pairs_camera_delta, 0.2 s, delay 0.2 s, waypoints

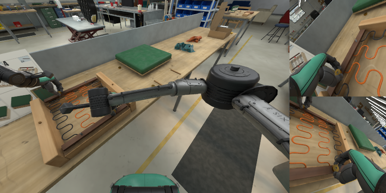R -150 68 462, 0 66 75, -20 -74 64, 15, tips 12 31 124, 25 62 125, 6 60 125, -10 43 55, -22 42 51. L -489 -24 549, -1 67 75, 24 73 -64, 13, tips 18 -33 124, 23 -59 124, 7 -64 125, -10 -43 56, -22 -42 51. Base. Head 0 38. Camera 465, 0 -68 -73

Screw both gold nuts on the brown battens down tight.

R: position x=-3 y=+0 z=+0 rotation rx=+0.0 ry=+6.7 rz=+7.2 grip=-15 thumb thumb_x=+13 thumb_y=+23 thumb_z=-8 index index_x=-3 index_y=-12 index_z=-5 middle middle_x=+0 middle_y=-7 middle_z=-4 ring ring_x=+0 ring_y=+0 ring_z=+0 little little_x=+1 little_y=-2 little_z=+2 | L: position x=-2 y=+1 z=+1 rotation rx=-0.1 ry=+10.8 rz=+11.1 grip=-13 thumb thumb_x=-7 thumb_y=-26 thumb_z=-11 index index_x=-1 index_y=+8 index_z=-3 middle middle_x=-1 middle_y=+16 middle_z=-7 ring ring_x=+0 ring_y=+0 ring_z=+0 little little_x=+0 little_y=+0 little_z=+0 | base forward=+0 left=+0 turn_left=+0.0
